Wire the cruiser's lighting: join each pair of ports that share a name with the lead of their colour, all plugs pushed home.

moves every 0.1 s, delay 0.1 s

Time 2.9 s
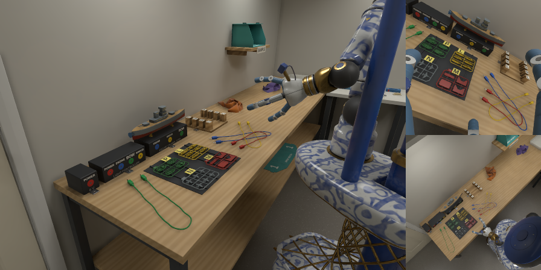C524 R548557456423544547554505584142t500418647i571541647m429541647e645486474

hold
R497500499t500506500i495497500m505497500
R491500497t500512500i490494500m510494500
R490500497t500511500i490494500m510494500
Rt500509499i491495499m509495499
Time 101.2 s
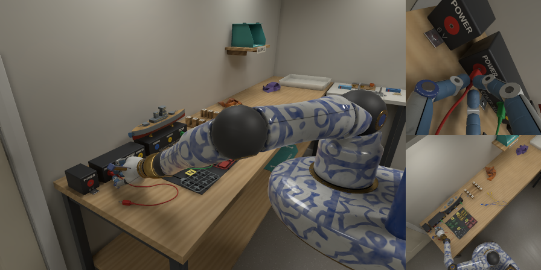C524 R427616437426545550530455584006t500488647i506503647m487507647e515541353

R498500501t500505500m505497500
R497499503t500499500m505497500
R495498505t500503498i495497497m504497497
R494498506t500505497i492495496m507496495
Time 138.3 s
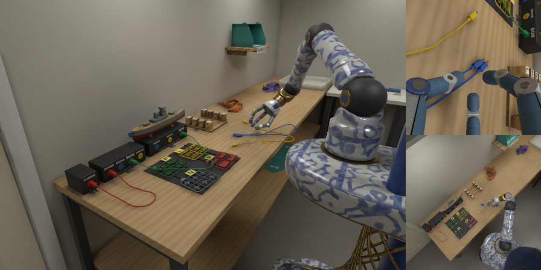C524 R562609538427563475443462572030t500477646i520511647m480511646e606509500

R499500499500501500500
R492500497500502500500
R483501495500504500500
R478503493500506500500
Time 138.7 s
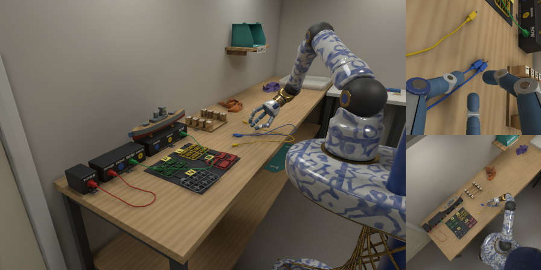C524 R560609538426563477444462574030t500477646i520511647m480511646e605508499

R476504493500508500500
R476506492500508500500
R478508492500507499500e496497498
R483509494e497502500
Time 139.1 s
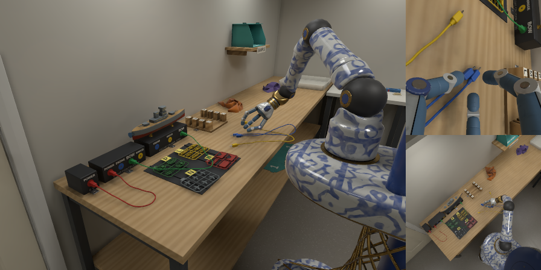C524 R550611535424563484452462579030t500477646i520511647m480511646e602506498

R489509497
R495508498
R499506497
R501505495
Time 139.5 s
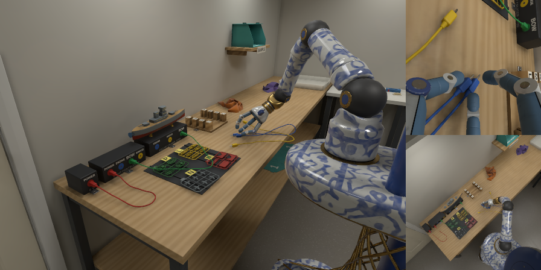C524 R546615534424564486454462580030t500477646i520511647m480511646e601508499

R501504493
R500504492
R500504492
R500503492
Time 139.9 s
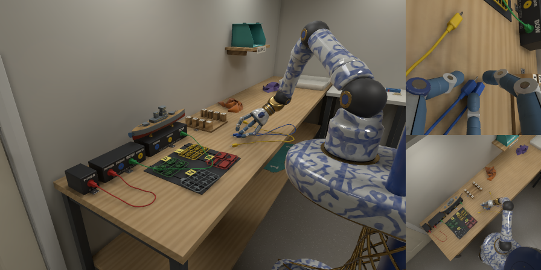C524 R546617531424564486454462580029t500477646i520511647m481513646e601508499

R500502492m498498501
R499501496m497497501
R498500499m496497501
Rm496496501
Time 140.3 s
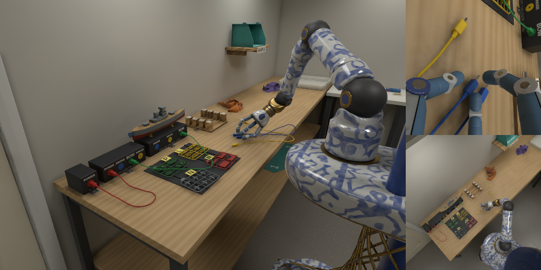C524 R546617529424564487454462580029t500477646i520511647m483513646e601507498

Rm495497501
hold
Rm495497502
hold
R499501501500500501500m495497502
R497501501
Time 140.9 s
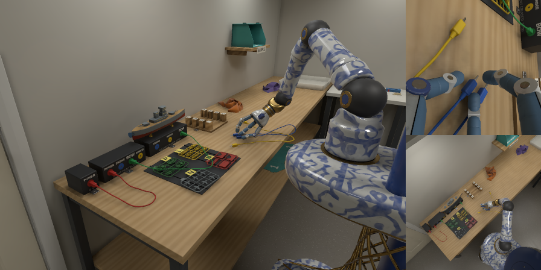C524 R545617529424563487454461580031t500477646i520511647m477510648e601507499

R498503501500500502500m501501499
R499505501500500502500t500502500i498499500m507500499
R500506501500500502500t500504500i496498500m508499499
R500504501t500504500i496498500
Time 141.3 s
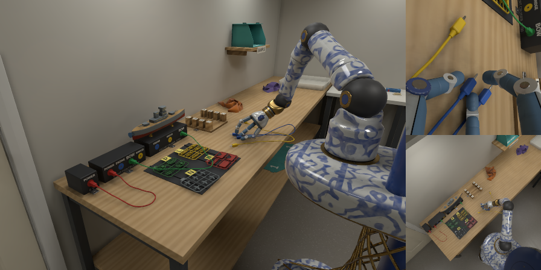C524 R545619530422561486455461580026t500479646i519511647m482510647e602510500

R500503500t500504500i496498500m505497500
Rt500504501i496498500m505497500
R500502500t500504501i496498500m505497500
Rt500504501i496497500m505497500
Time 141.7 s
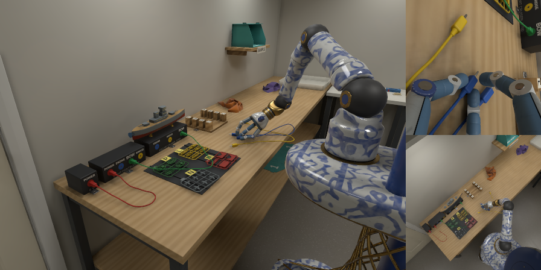C524 R545620530422561486455460580015t500485647i514508647m487508647e602511500

Rt500498500i495497500m501499499
Ri495497500
Ri495497500
Ri495497500
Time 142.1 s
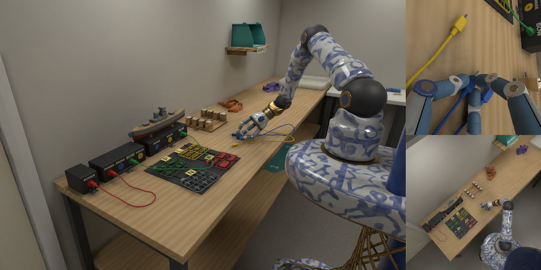C524 R545620530422561486455460580011t500485646i509505647m488509647e602511500

Ri495497500
Ri495497500
Rt500499500i498499499m501498499
Rt500503499i494497496m506495497
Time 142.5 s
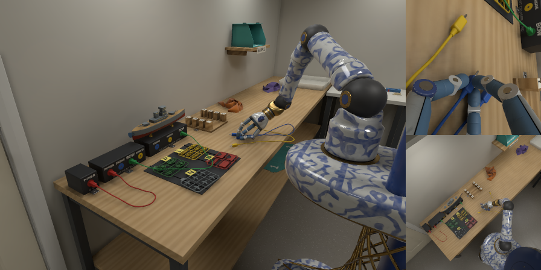C524 R545620530422561486455460580009t500484646i506503648m487508647e602511500

R500500500t500505498i491495494m509494495
R497490502t500506498i490495494m510494495
R494477506t500507498i490494494m510493495
R492463512500502500500t500505498i494497496m507495496
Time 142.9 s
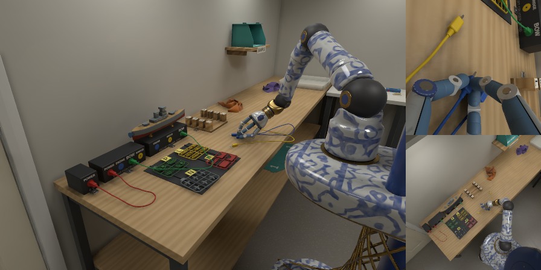C524 R544615531422561486455460580004t500485646i503501645m490507646e601508499

R493455519500505500500
R497452527500510500500
R502456533500513501500e506477486
R509462540500516501500e509484490
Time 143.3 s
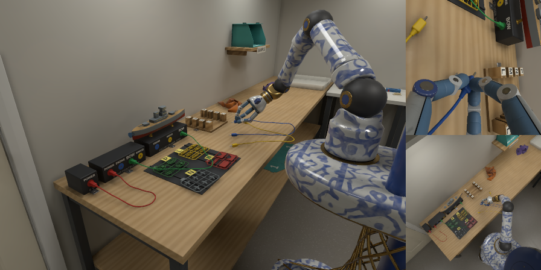C524 R542597541421561496465460585004t500485646i502501645m490507646e601497492

R514469545500519501500e509489493
R518478547500520501500
R522485549500521502500t500507497i493497496m509494495
R525494550500522502500t500508496i492496495m510493494
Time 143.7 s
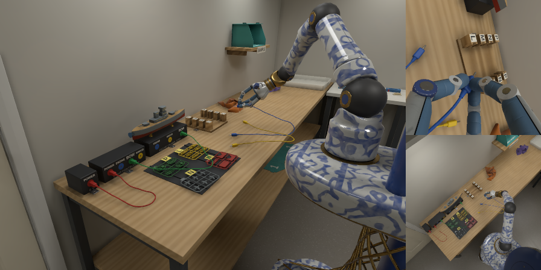C524 R550586561422560518490460591004t500485646i502501645m490507646e604494491

R526502550501523501500
R526510548501522500500
R527517546501521500500
R527526542501520501500
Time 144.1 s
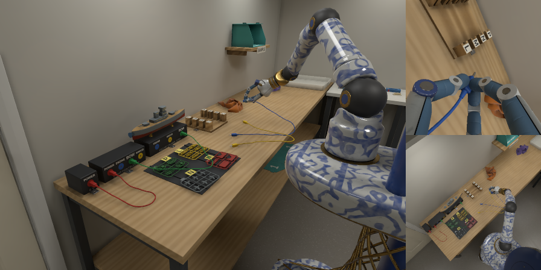C524 R561589581430559540519460590004t500485646i502501645m490507646e606500495

R525534538501519501500
R522542531501517500500e509533518
R518547524501514500500
R513546515501509500500
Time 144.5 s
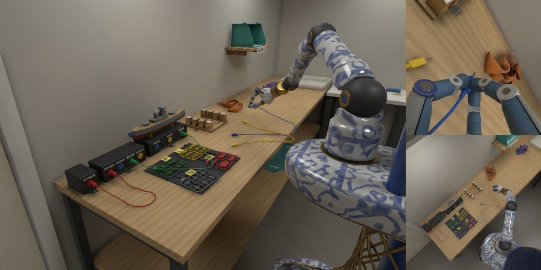C524 R570605596440557556539460583004t500485646i502501645m490507646e609513502

R508541508
R504531503
R502521500
R501511499t500505498i495497497m507494496
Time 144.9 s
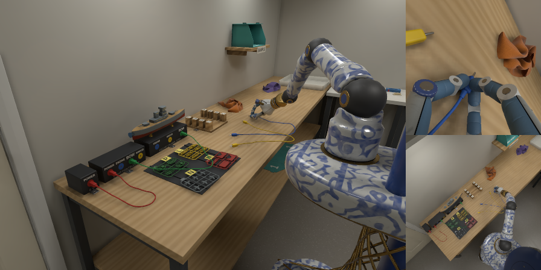C524 R573618598442557558542460581004t500485646i502501645m490507646e610524506

hold
Rt500506498i493496496m508494495
Rt500507497i492496495m509493494
R500500500500500500500t500508496i491495494m510493494
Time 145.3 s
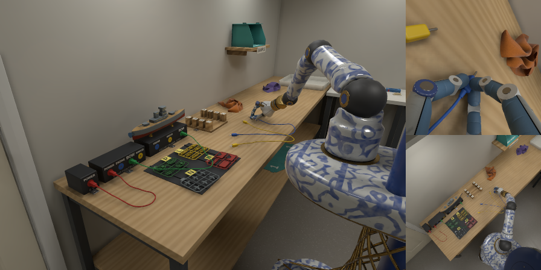C524 R573619598442557559542459581004t500485646i503501645m490507646e611524506

hold
hold
hold
Rt500506497i493496495m509494495
Rt500503499i497498498m504497498
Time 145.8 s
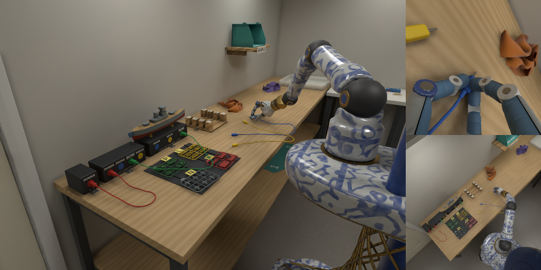C524 R573618598442557559542459581004t500485646i503501645m490507646e611524506

R499501500t500499500i501500500m499500500
Rt500499500i501501500m499501500
Rt500498500i502501500m498501500
Rt500498500i502501500m498501500
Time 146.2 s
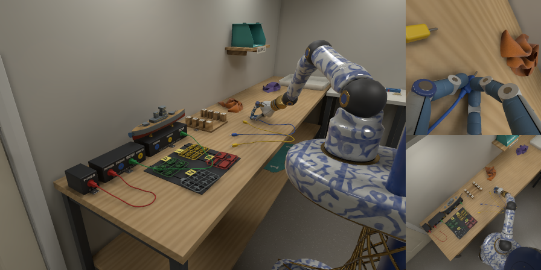C524 R573619598442557559542459581008t500483646i504502645m488509646e611524506

Rt500495500i505503501m496502500
Rt500490500i514509501m492503500
Rt500489500i514509501
Rt500489501
Rt500490501i506503501
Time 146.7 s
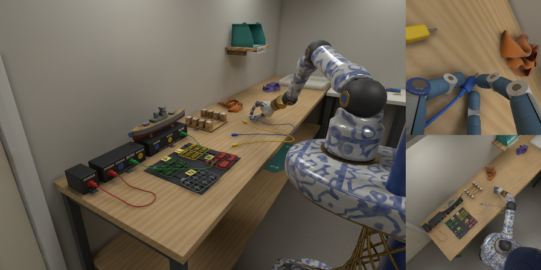C524 R573618598442557559542459581026t500477645i516509646m482511646e611524506

R500501499t500493502
R500499499t500496502i500499500m500499500
R499490494500501499500t500501501i495497498m505496498
R497479487500502499500t500505499i491495496m509494496
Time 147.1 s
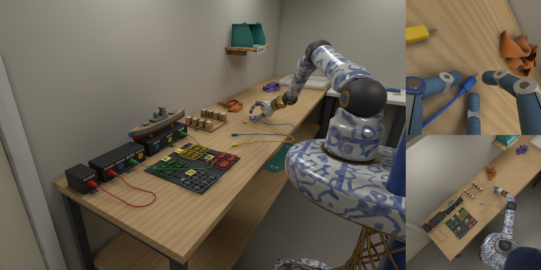C524 R573618598442557559542459581031t500473646i519511646m481511646e610522505

R493472470500504500500t500508497i490495495m510494495
R490473452499506500500t500507498i493496497m507496497
R487483444499507500500t500499502i508505503m492505503
R487496447500507499500i510506505
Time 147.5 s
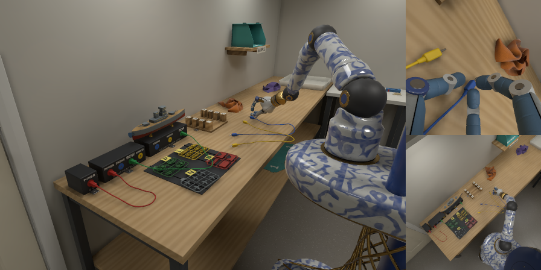C524 R570607583447557563548459578011t500481644i510506642m490505642e607504497

R490508463500505499500
R493513480500503500500m496502502
R496511492
R498505497
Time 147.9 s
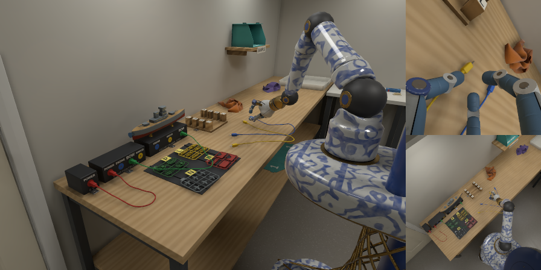C524 R566611570451557566553459574029t500477646i519511647m480511646e601502495

hold
hold
R494501509499503499500e489503500
R488503517499505499500
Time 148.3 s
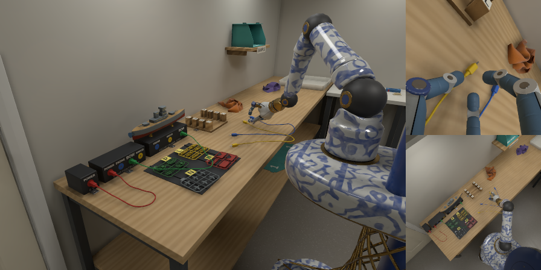C524 R565611571452557566554459574030t500477646i520511647m480511647e599502495

R484508521500505499500
R486511520500505500500
R490513514500503500500
R494512507
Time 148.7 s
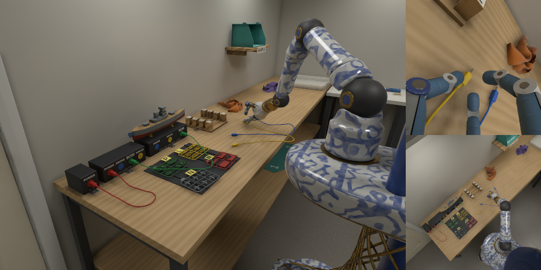C524 R560615579456558569558460571030t500477646i520512647m480511647e594508498

R498508502
hold
hold
hold
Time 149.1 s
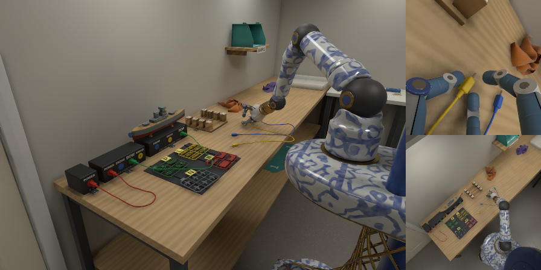C524 R559617580457558569558459571030t500477646i520512647m480511647e593510498

R501500500
R501502500
R500503500
R500503500
R500503500
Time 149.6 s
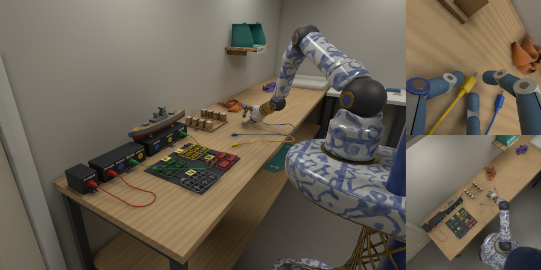C524 R559618580457558569558459571029t500477646i520512647m481512647e593511499

R500500500
hold
hold
Rt500499501m499500500
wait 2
R500502501t500502500i497498500m503498500
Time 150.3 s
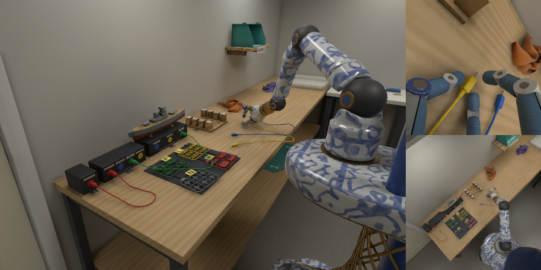C524 R559618580457558569558459571029t500478647i520512647m480512647e593511499

R500503501501500500500t500505500i495497500m504497500
R500504501m504497500
Rt500504500i495497499m504497500
R500503500t500504500i495497499m504497500
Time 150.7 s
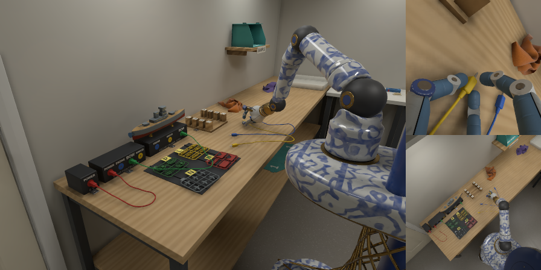C524 R559619580456557570558459570016t500484646i514508647m486509646e593512499

Rt500504501i495497500
Rt500498501m499499500
Ri496498500
Rt500497500i495497500
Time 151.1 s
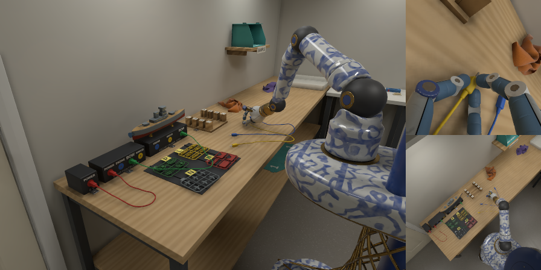C524 R559619580456557570558459570012t500486646i510506647m487509647e593512499

hold
Ri495497500
Rt500501500i498499498m501498499
Rt500504499i495497496m505496497
Rt500507497i492495494m509493495
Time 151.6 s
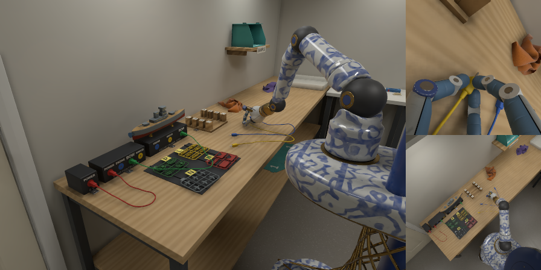C524 R559619580456557570558459570009t500486646i506504646m487509646e593512499

R501500499t500507497i492495495m510493495
R503489497
R505475494
R505457488t500506497i496498498m507494496
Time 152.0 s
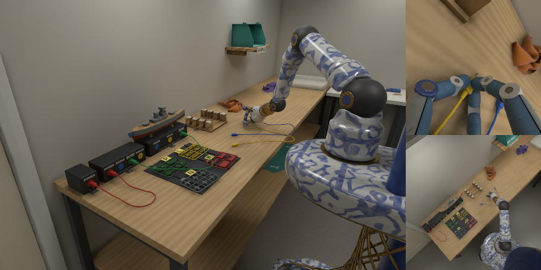C524 R560615579457557570558459570005t500487646i503502645m488508646e594508497

R503446482500499500500t500504498i498499499m505495497
R498442475500497500500t500505497i497499498m507494496
R492443470501496501500t500507497i496498498
R484447464501495501500t500508496i495497497m509493495
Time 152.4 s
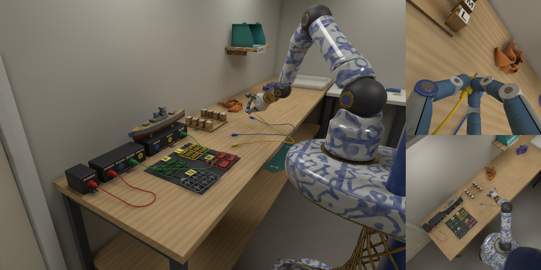C524 R560595570455557569557459571005t500486646i504502645m488508646e598488484

R478453460501495501500
R472459457501494501500
R467465455501494501500i496498497
R463473454501493501500
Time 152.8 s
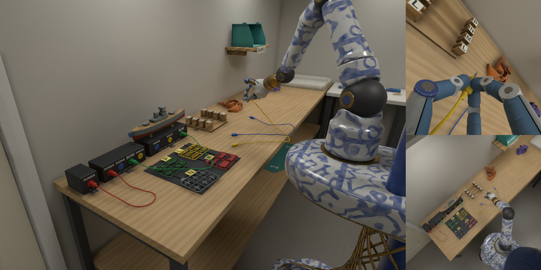C524 R551576554450555567552458574005t500487646i504502645m488508646e598474467

R458479452502493501500
R456486453502493501500i496498498m508492494
R454491454501493502500t500506497i498499499m507492495
R453497455501493502500t500505497i499500500m505493496
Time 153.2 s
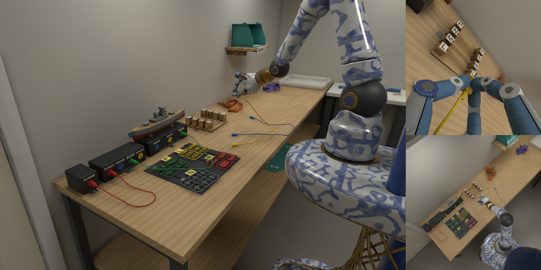C524 R533568534443552563546457578005t500487645i504502644m488508646e594469455

R452503457501493501500t500505498
R450510459501493501500
R449517462501493502500
R450524465501494502500
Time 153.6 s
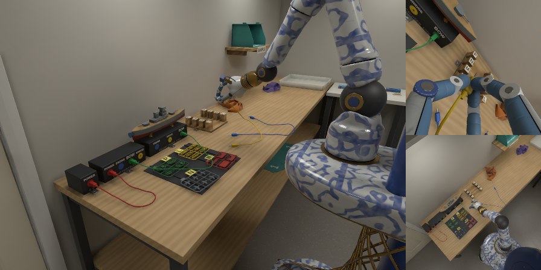C524 R512571517436550558539456581006t500486646i504502645m488508646e584472453

R452530469501494502500e457522506
R454536474501494501500e454529509
R456542480501495501500t500507496i498499499m507492495
R460548487501496501500t500508496i497498499m508492495
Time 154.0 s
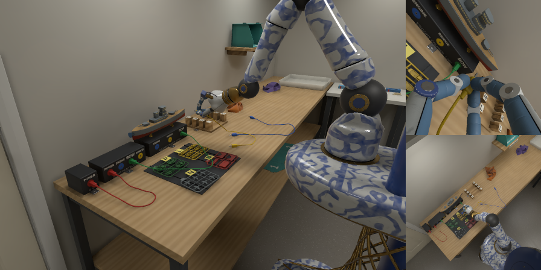C524 R492584505430548553533456583006t500486646i504502645m488508646e565483457

R465552492501497501500m509491494
R473549498
R480543502
R487532505t500508496
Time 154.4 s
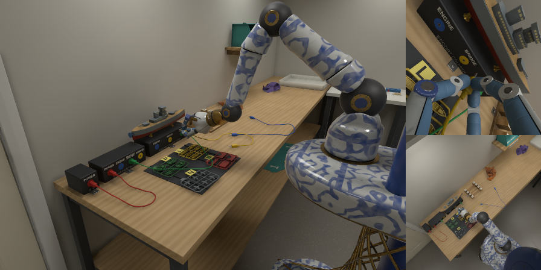C524 R477606502428547551531455584005t500487645i504502645m488508646e550501462

R493523505
R497511503
Rt500506497i500500499m506493496
hold
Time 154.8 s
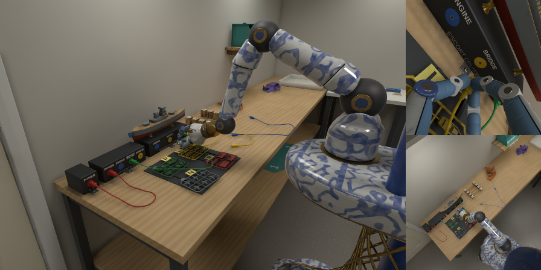C524 R475612503428547551531455584005t500487645i504502645m488508646e547507464

R501500501
R500500501t500507496i498499499m507492495
R494499502498500499500t500508496i496498499m509490494
R488497503497500498500t500509496
